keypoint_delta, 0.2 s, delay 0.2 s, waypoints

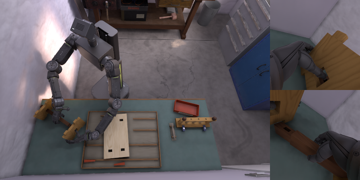R -564 1243 300, 1 100 0, -46 1 -89, 44, tips 13 11 105, 17 67 106, 4 68 106, -11 68 102, -23 70 92. L -453 1222 172, -86 15 49, 50 1 87, 81, tips 12 10 103, 17 -89 104, 4 -90 105, -10 -90 102, -24 -88 86. Base. Camera 1306, 4 90 43, 100 -5 0

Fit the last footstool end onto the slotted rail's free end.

R498499500492501478515501522t500513500i500487500m500487500r500487500l500488500 L500499500499500500499501500t500500500i500500501m500500500r500500500l500500500 B500500500
